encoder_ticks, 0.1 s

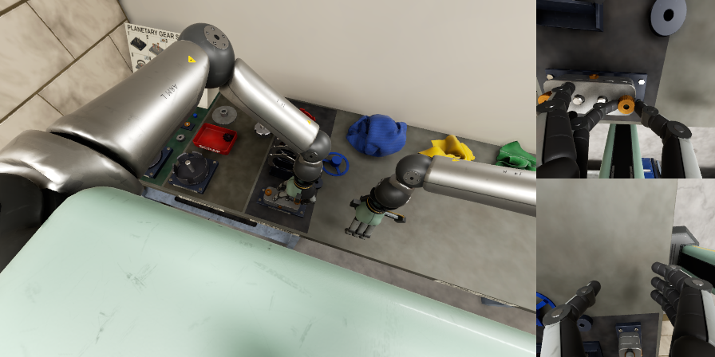R joints 80 40 -116 110 -61 -18 -24, 414 -200 934, 0 0 -100, -100 0 0, 73, tips 0 -46 145, 23 45 147, 0 45 147, -23 45 147. L joints 88 5 -126 98 -54 -7 -90, 419 12 933, 0 0 -100, -1 -100 0, 21, tips 0 21 144, 23 -78 145, 0 -17 147, -23 -80 144. Torso joints 930. Base. Head 19 62. Camera 117 19 1637, 44 15 -88, 33 -95 0
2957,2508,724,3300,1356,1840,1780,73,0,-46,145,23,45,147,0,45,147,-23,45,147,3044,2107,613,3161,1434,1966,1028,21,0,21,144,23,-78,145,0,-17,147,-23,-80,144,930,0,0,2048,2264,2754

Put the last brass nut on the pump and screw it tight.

2956,2508,724,3299,1358,1839,1779,74,0,-47,145,23,45,147,0,45,147,-23,45,147,3046,2103,609,3162,1436,1962,733,6,0,14,143,23,-78,145,0,-9,144,-23,-78,145,931,0,0,2048,2264,2754
